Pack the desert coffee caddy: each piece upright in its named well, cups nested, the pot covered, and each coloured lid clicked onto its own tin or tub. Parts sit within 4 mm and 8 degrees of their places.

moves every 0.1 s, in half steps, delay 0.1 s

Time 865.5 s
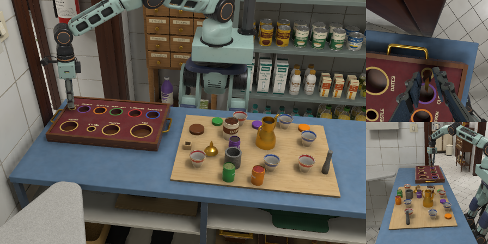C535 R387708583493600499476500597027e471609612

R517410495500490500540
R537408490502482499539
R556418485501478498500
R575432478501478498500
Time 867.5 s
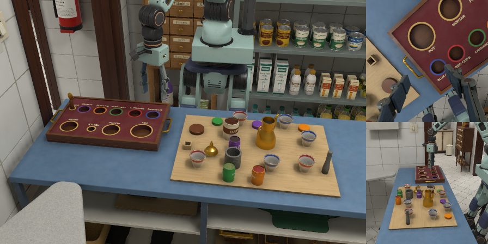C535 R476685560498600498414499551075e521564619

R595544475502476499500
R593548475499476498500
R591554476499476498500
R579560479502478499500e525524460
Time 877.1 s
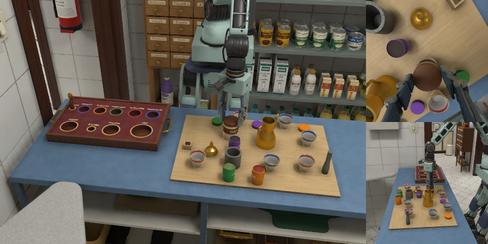C535 R544702541500600500415500552057e550572606

hold
hold
R500496500
R500484500
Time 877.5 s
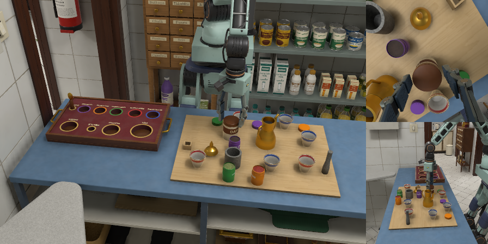C535 R544702541500600500415500552067e550572606

R500474500
R500480500
hold
R500500500
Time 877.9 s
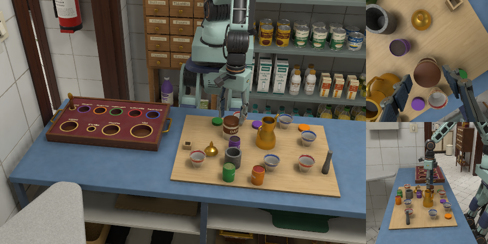C535 R544698541500600500415500552067e550570608

R500500500501500502470
hold
R500500500
hold
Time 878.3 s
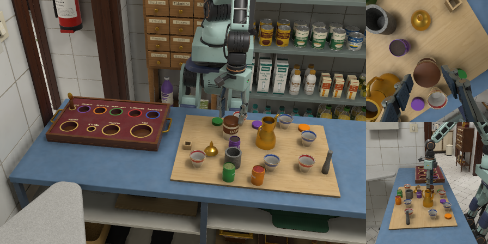C535 R544698541499600500415499552058e550570609

hold
hold
R500502500
R500512500
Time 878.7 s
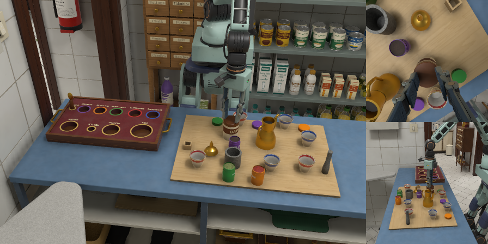C535 R544698541499600500415499552037e550570609

R500524500
R500534500
R500542500502500499500
R500542500
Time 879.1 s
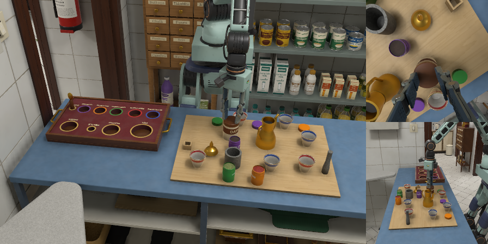C535 R544699541499600499415500552038e550571608

R500542500502500499497
hold
hold
hold
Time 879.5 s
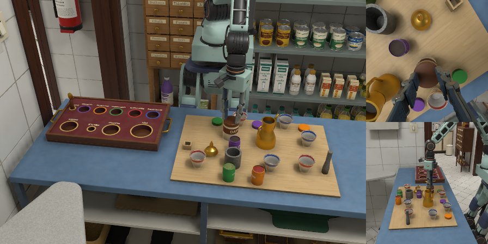C535 R544699541500600500415500552038e550571607

hold
R500518500
R500498500500500500533
R500494500500500500500
hold
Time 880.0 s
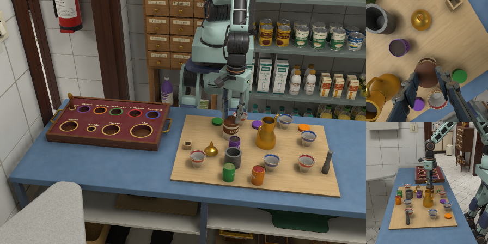C535 R544698541500600500414499552043e550571608

hold
hold
hold
R500500500498500501500
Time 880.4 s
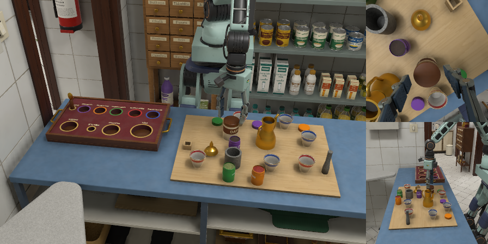C535 R544698541499600500415499552071e550570608

R501498502489500507500
R501498502481500513500
R503498503477500514500
R502502501479500514500
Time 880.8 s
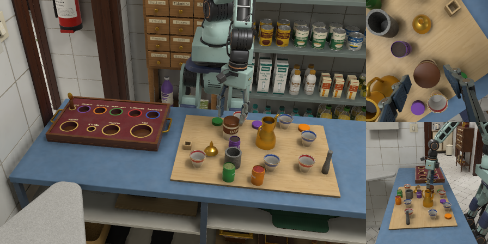C535 R544697542493599490415499552071e552568612

R502514501486500508500
R502524499
R498528499
R500526500
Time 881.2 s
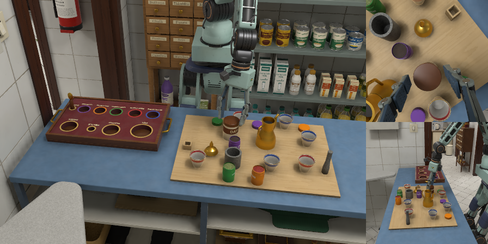C535 R544701542489598482415500552071e557567615

R501514502
R500504500
hold
R500500500500500500474
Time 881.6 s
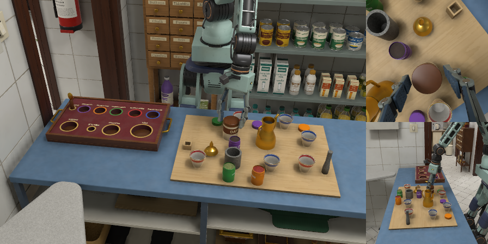C535 R544703542489598482414500552071e557569613

hold
hold
hold
hold
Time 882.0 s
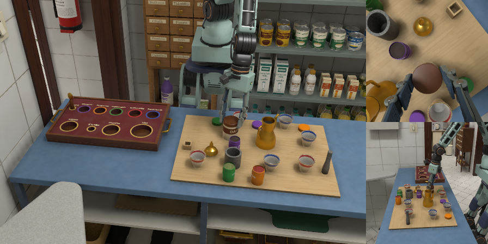C535 R544703542489598482414500552057e557569613

hold
R494492502
R482474503
R457462503500502500500
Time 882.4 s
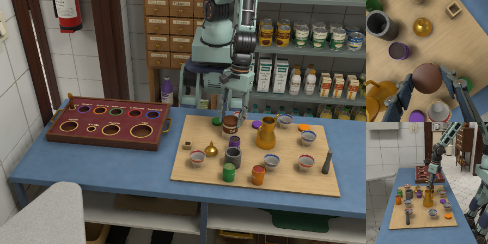C535 R543702542489598482414500552056e557568613

R427460505500504500500
R406466506500504500500
R397472509500504500500
R397478509500506500500
